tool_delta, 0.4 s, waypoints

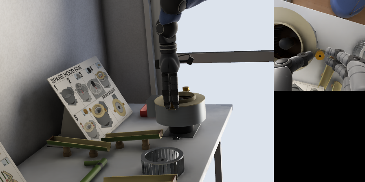R 84 459 1558, 0 100 0, -12 0 -99, 32, tips 0 -28 176, 15 26 178, -15 26 178. Base. Camera 1412, -2 26 97, 100 9 0

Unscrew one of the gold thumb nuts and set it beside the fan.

R502501501500500589499t500500500i500501500m500500500 B500500500
